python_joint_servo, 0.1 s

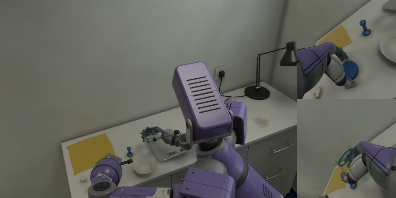R joints 20 72 -37 129 126 54 15, 476 -260 119, 81 57 -12, 58 -81 3, 29, tips 15 22 122, 21 72 123, 4 62 123, -12 68 120. L joints 114 18 -112 87 60 -36 46, 559 -56 18, 0 -1 -100, -74 67 -1, 71, tips 15 -4 124, 24 -89 126, 6 -91 125, -10 -40 65. Torso joints 415. Camera -30 694 1078, 36 -75 -56, -92 -39 -7
right.servo_j([0.341, 1.248, -0.643, 2.243, 2.207, 0.944, 0.266])
right.gripper.move(0.029)
right.move_thumb(0.015, 0.022, 0.122)
right.move_index(0.021, 0.072, 0.123)
right.move_middle(0.004, 0.062, 0.123)
right.move_ring(-0.012, 0.068, 0.120)
left.servo_j([1.983, 0.319, -1.952, 1.511, 1.040, -0.628, 0.804])
left.gripper.move(0.071)
left.move_thumb(0.015, -0.004, 0.124)
left.move_index(0.024, -0.089, 0.126)
left.move_middle(0.006, -0.091, 0.125)
left.move_ring(-0.010, -0.040, 0.065)
torso.move(0.415)

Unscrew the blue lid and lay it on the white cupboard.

right.gripper.move(0.015)
right.move_thumb(0.018, 0.052, 0.114)
right.move_index(0.020, 0.061, 0.122)
right.move_middle(0.005, 0.053, 0.120)
right.move_ring(-0.012, 0.062, 0.118)
left.servo_j([2.027, 0.336, -1.922, 1.554, 1.078, -0.673, 0.812])
left.move_middle(0.006, -0.090, 0.125)
left.move_ring(-0.010, -0.041, 0.065)
